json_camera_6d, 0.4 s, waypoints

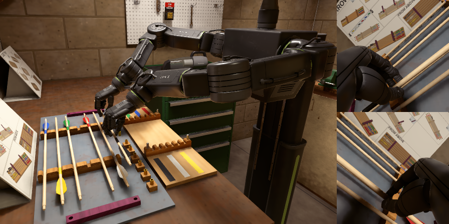R -255 8 937, -17 94 28, -89 -3 -45, 0, tips 13 30 105, 14 47 106, 5 37 60, -8 34 53, -17 33 48. L -180 67 785, -18 94 28, 89 4 46, 5, tips 12 -31 105, 20 -48 105, 5 -48 105, -8 -35 52, -18 -34 47. Base. Camera 445, 1 -93 -36
{"right": {"position": [-0.255, 0.008, 0.937], "rotation": [0.419, 0.330, -0.846, -0.891, -0.028, -0.453], "gripper": 0.000, "thumb": [0.013, 0.030, 0.105], "index": [0.014, 0.047, 0.106], "middle": [0.005, 0.037, 0.060], "ring": [-0.008, 0.034, 0.053], "little": [-0.017, 0.033, 0.048]}, "left": {"position": [-0.180, 0.067, 0.785], "rotation": [-0.418, -0.335, 0.844, 0.889, 0.038, 0.455], "gripper": 0.005, "thumb": [0.012, -0.031, 0.105], "index": [0.020, -0.048, 0.105], "middle": [0.005, -0.048, 0.105], "ring": [-0.008, -0.035, 0.052], "little": [-0.018, -0.034, 0.047]}, "base": [0.000, 0.000, 0.000]}

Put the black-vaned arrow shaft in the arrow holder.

{"right": {"position": [-0.165, 0.010, 0.983], "rotation": [0.421, 0.328, -0.846, -0.892, -0.020, -0.452], "gripper": 0.000, "thumb": [0.013, 0.035, 0.103], "index": [0.014, 0.043, 0.104], "middle": [0.005, 0.037, 0.060], "ring": [-0.008, 0.034, 0.054], "little": [-0.017, 0.033, 0.048]}, "left": {"position": [-0.089, 0.070, 0.832], "rotation": [-0.419, -0.332, 0.845, 0.892, 0.026, 0.452], "gripper": 0.000, "thumb": [0.012, -0.035, 0.103], "index": [0.020, -0.046, 0.105], "middle": [0.005, -0.047, 0.104], "ring": [-0.008, -0.035, 0.052], "little": [-0.018, -0.034, 0.047]}, "base": [0.000, 0.000, 0.000]}
